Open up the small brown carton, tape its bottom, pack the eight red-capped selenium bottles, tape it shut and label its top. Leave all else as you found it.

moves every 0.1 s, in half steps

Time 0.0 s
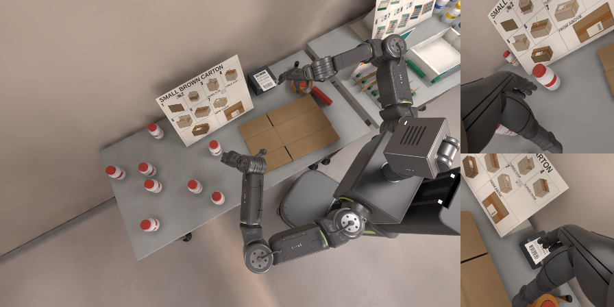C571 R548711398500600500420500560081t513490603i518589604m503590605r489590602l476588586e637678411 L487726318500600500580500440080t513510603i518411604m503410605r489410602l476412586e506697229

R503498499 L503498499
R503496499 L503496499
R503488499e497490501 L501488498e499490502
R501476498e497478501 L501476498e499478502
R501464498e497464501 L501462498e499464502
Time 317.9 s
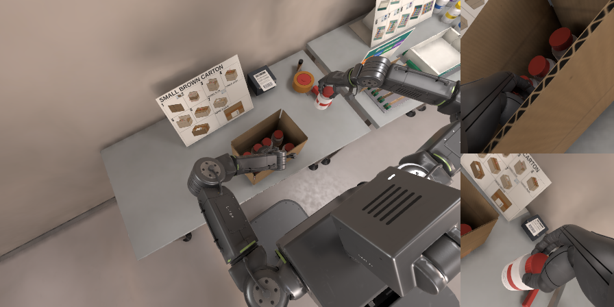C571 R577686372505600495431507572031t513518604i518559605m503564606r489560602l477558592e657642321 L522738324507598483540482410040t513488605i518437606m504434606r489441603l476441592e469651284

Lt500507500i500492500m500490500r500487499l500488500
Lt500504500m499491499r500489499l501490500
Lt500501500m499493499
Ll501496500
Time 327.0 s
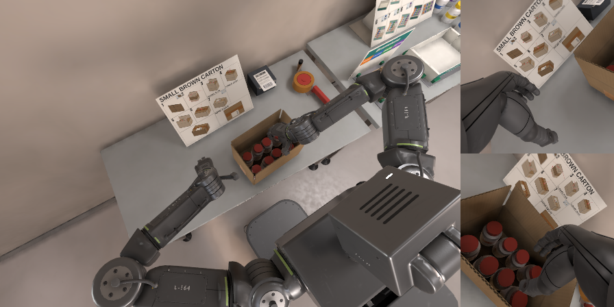C571 R530704332511599489432516571049t512508604i518570605m503570605r489571602l477572592e608638351 L467695299503600494541493409062t513498605i518424606m503423605r489423602l477422590e432625222

hold
R501500498
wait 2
R510480519499484497500t500505500i499495500m500495500r500495500l500495500 L497486521500526500500t500506500i500493500m500494500r500494500l500495498
R518460542499468493500 L493476546503552499500t500512499i499490500m500488500r500488500l499491496
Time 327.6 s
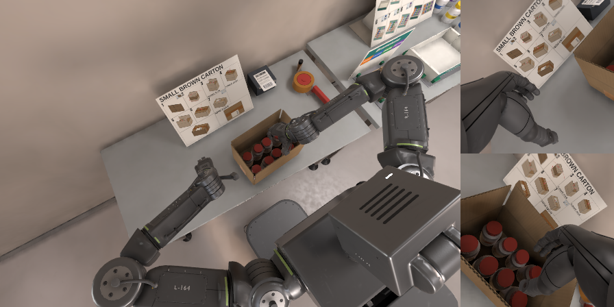C571 R530704332511599488431516571048t513509604i518569605m503569605r489570602l477571592e609638351 L467694299503600494539493408064t513499605i518422606m503422605r489422602l477421590e432625222

R526446562499454490500t500505500i500495500m500495500r500495500l500496500e564458483 L488468568504574500500t500511498i499491499m500488500r501491500l499491496
R530442574497448489500t500504500i500495500m500495500r500495500l500496500 L486472576505584498500i500494499r501494500e502498522
R532446579495444488500t500504500i500495500m500495500r500495500l500496500 L484480580507588499500r500497500e501508535
R533454582495442488500t500504500i500495500m500495500r500495500l500496500 L481490581508588498500
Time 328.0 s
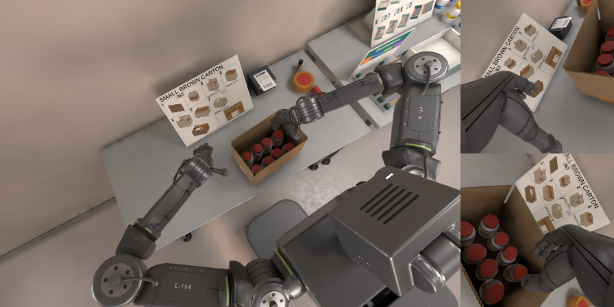C571 R534697341518598491418521554037t513514604i518563605m503563605r489564602l477565592e618632348 L465691309501600493505493400080t513510603i518412605m503411605r490412602l476412586e433624225

R532464583496440486500t500504500i500495500m500495500r500495500l500496500 L482500583508590498500t500501500
R534474584496438486500t500504500i500495500m500495500r500495500l500496500 L480510583508588498500
R535484585497438485500t500504500i500495500m500495500r500495500l500495500 L483522582508590498500
R535496585497436485500t500504500i500495500m500495500r500495500l500495500 L483534582508588498500
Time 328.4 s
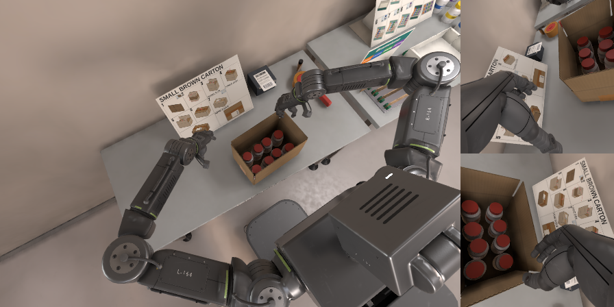C571 R540692356529596496407529522024t513519605i517556605m503556605r489557602l477560592e623631346 L462692323499600495454495411080t512511603i518411604m503410605r489410602l476412586e433629235

R535508585496436486500t500505500i500495500m500495500r500495500l500495500 L484546580508590498500
R534516580496438486500t500505500i500495500m500495500r500495500l500495500 L487554575508584498500
R526516557497454489500t500505500i500495500m500495500r500495500l500495500 L493544555506564497500
Rt500505500i500495500m500495500r500495500l500494500
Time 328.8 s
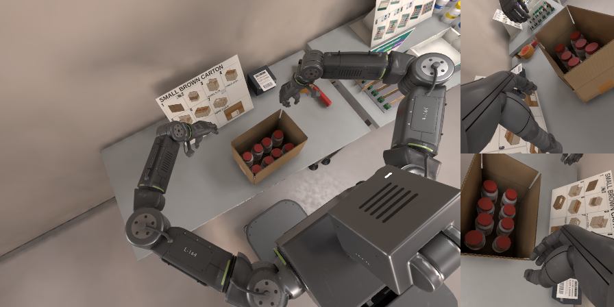C571 R545693368536593503407536491013t513525605i518550605m503550605r489551602l477553592e621633347 L459699335499600498421499439080t513511603i518411604m503410605r489410602l476412586e437642250

Rt500505500i500495500m500494500r500495500l500494500
R503498499t500505500i500495500m500494500r500495500l500494500
Rt500505500i500494500m500494500r500495500l500494500
Rt500505500r500496500
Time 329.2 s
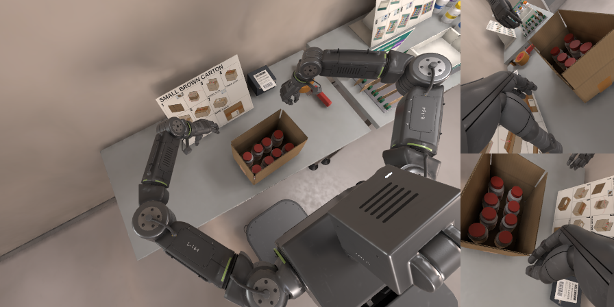C571 R546694370537593505408537487001t513531605i518544606m503543606r489545602l476546592e620633347 L459700336500600500416500445080t513511603i518411604m503410605r489410602l476412586e439644253

Rt500505500
Rt500502499m500499499
Rt500505498i500496499m500499499 Lt500501500i500498499
Rt500505498 Lt500506497i500492496m500495498r500498499
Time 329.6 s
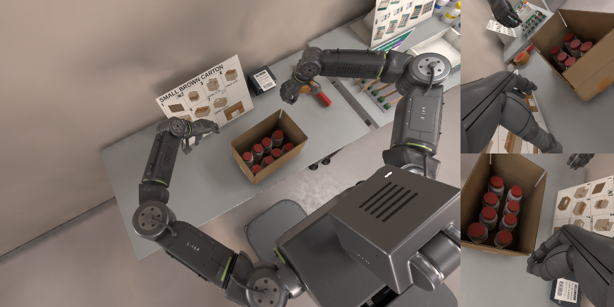C571 R546694370537593505408537487000t513533604i518543606m503541605r489543602l476544592e620633347 L459700337500600500416500445080t512511603i518411604m503410605r489410602l476412586e439644253

Lt499513493i500486492m500488493r500492496l500496497
Lt500516489i500482488m500486491r500485491l500492494
Lt499514489m500487490r500484489l499486488
Li500492493m500489492r501490492
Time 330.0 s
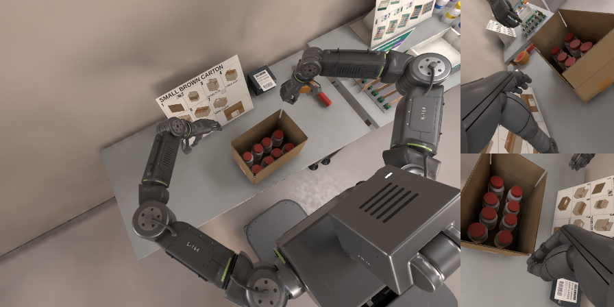C571 R546694370537593505408537487000t512534604i518541605m503541605r489543602l476544592e620633347 L459700337500600500417500445080t512527593i518393593m503396596r489397594l476404580e439644253

Lm500493494r500493494l498491490
Lt501502498m500496497r500496496
Rt500504499i499500500
Rt504505499i500504501m500501500
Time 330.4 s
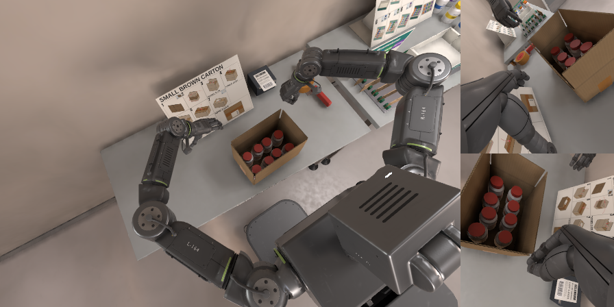C571 R546694370537593505408537487000t512534604i518541605m503541605r489543602l476544592e620633347 L459700337500600500417500445080t512531589i518390590m503390591r489390588l474397572e439644253

Rt522514495i502526503m500510504r499506502l500502500
Rt536525485i504553496m498547505r497528505l495511502
Rt536535473i506570478m500572492r496554497l488531498
Rt518538466i503555474m501571477r496566481l490549486
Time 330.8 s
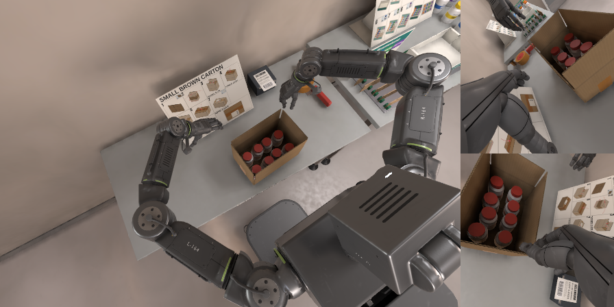C571 R546694370537593505408537487019t547556592i522591604m502584611r486570607l471556594e620633347 L459700337500600500417500445080t512531589i518390590m503389591r489389587l474396572e439644253

Rt503530470i501527481m502544476r499551476l494544481
Rt496517483m501516488l500529482
Rt494507495i500504496m500506494r501510491l501510492
Rt494503499l501505495
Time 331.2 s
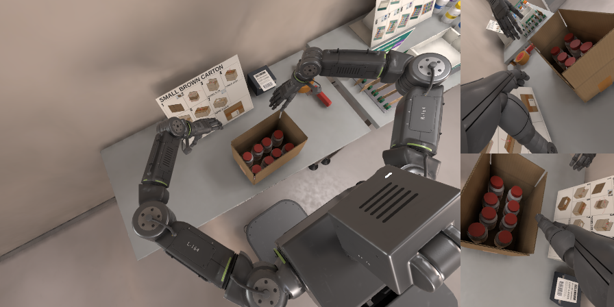C571 R546694370537593505408537487025t552585563i523618585m504626589r485620584l465600575e620633347 L459700337500600500417500445080t512531589i518390590m503389591r489389587l474396572e439644253

Rt495502499i500502497 B497497500
Ri500502498 B488490501
B476479502
Ri500501498 B465470502
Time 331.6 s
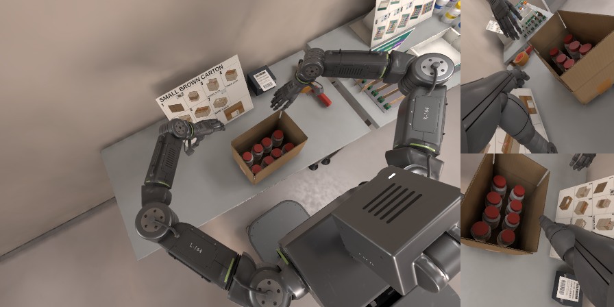C571 R550694369538593505408538486025t546587562i523620582m503628586r485622582l466603572e626633346 L463701335501600499417500445080t512531589i518390590m503389591r489389587l474396571e444644251

Ri500501498 B457464502
Rt500501500 B454461503
Ri500502498 B456462503
B461467503
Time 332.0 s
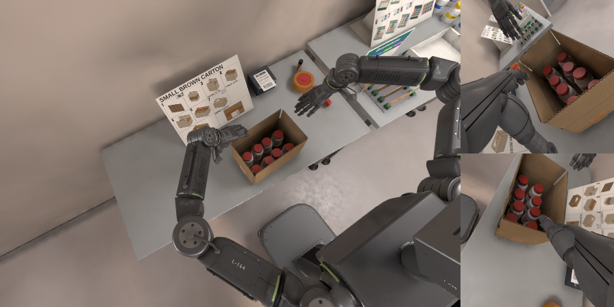C571 R574693361536593506408537486024t547587562i523620583m503628586r485622582l466603572e647633340 L488700327499600500417499444080t512531589i518390590m503389591r489389587l474396571e467644243

Ri500501498 B470475502
Rt501500500i500501498 B482484501
Ri500500499
Ri499500500
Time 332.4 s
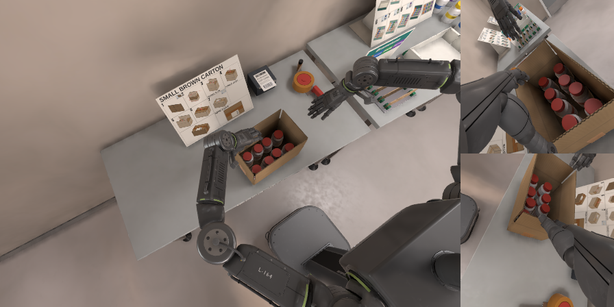C571 R584694359536593506408537485025t547587562i523621581m503628586r485622582l466603572e657633337 L498700324499600500417499444080t512531589i518390590m503389591r489389587l474396571e478644240

Ri500500501
Rt499500500
hold
hold
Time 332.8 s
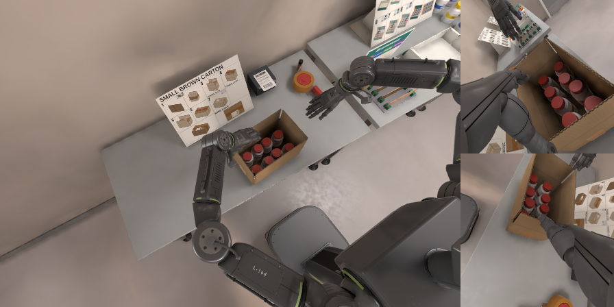C571 R583694359537593506408537485025t546588562i523621581m503628586r485622582l466603572e657633337 L497701324500600500417500444080t512531589i518390590m503389591r489389587l474395571e477644240

hold
hold
hold
hold
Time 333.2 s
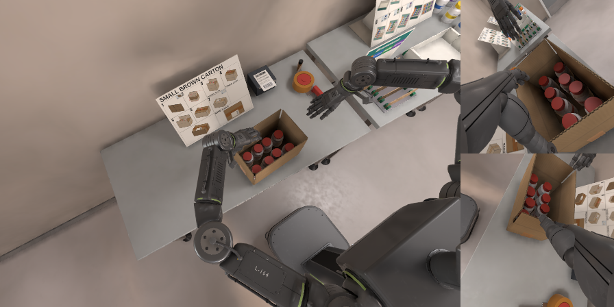C571 R583694359537593506408537485025t546587562i523621581m503628586r485622582l466603572e657633337 L497700324500600500417500444080t512531589i518390590m503389591r489389587l474395571e478644240

hold
hold
R505522496 L506520497
R506546494 L509546496
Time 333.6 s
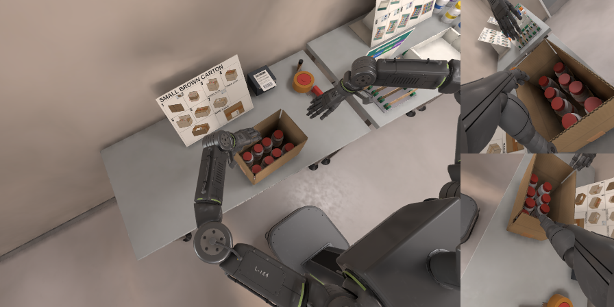C571 R583694359537593506408537485025t546587562i523621581m503628586r485622582l466603572e657633337 L497701324500600500417500444080t512531589i518390590m503389591r489389587l474395571e478644240

R499570490 L516570500
R488580484 L520584504
R478586479 L522588510
R470586475 L524588511e522546530
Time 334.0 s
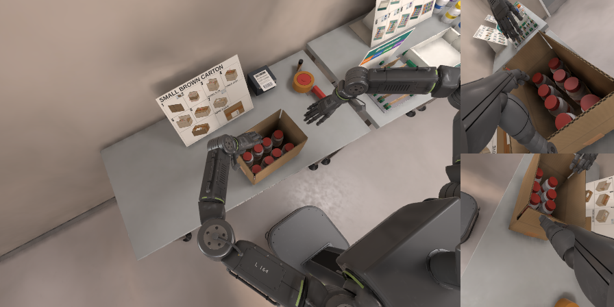C571 R583704358537593506408537485025t546587562i523621581m503628586r485622582l466603572e656638338 L499710325500600499417500444080t512531589i518390590m503389591r489389587l474395571e479650242

R462566470 L530564516
R456542464e453514511 L540536522
R449522461e447504510 L546512528
R445518459501500503500i500498502 L552506531
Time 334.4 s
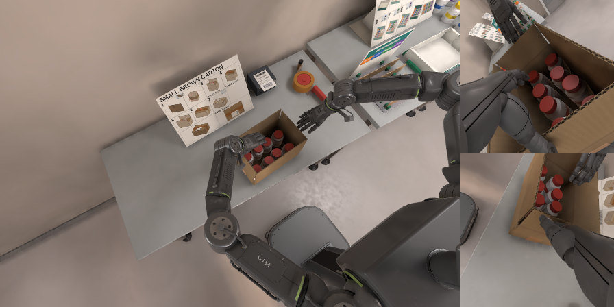C571 R577714354537593506408538486025t546587562i522620582m503628586r485622582l466603572e649641340 L504720327500600499417500444080t512532589i518390590m503389591r489389587l474395571e482654247

R447538460499500511500i500498502 L558512536
R453564461497500519500i501502497m501501499 L564520542
R470586472495498527500 L566534543t501499500
R488592484495498529500m502503496 L562544541
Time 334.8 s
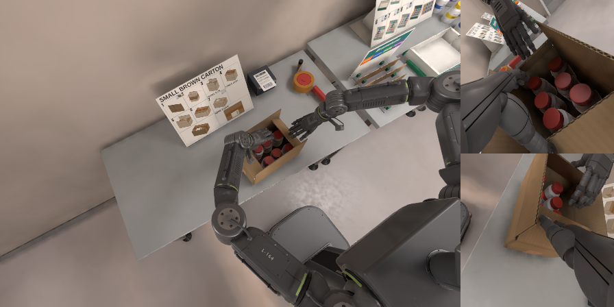C571 R568722347530595505406530485024t546587562i522620582m503627587r485622582l466603572e645645341 L513723334500600499417500444080t513532589i518390590m503389591r489389587l474395571e487656253

R505576496497500526500m502503497 L553558533e549536543
R512554502498500520500i500500501 L541566525e548540538
R511530504498500512500 L528572515e545544529
Rm500499502 L518570510e542546523
